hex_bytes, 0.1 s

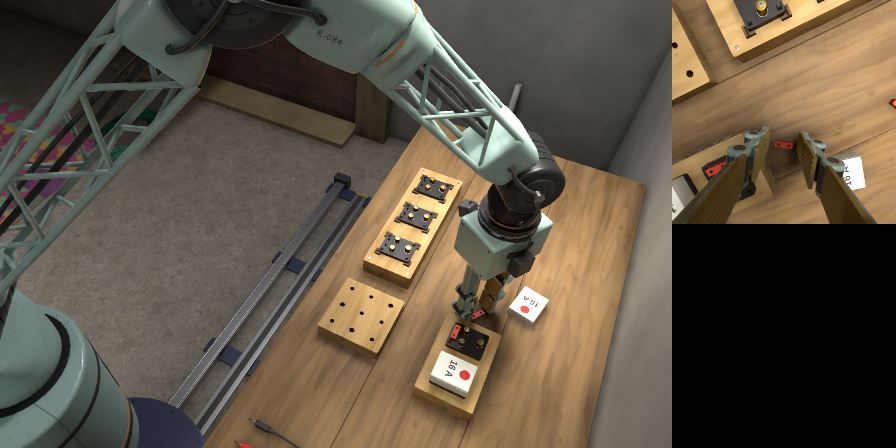R 261 857 549, 0 100 0, 88 0 48, 44. Base. Camera 886, 0 75 66, 100 0 0

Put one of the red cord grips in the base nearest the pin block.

800800800800800800E6F800800800
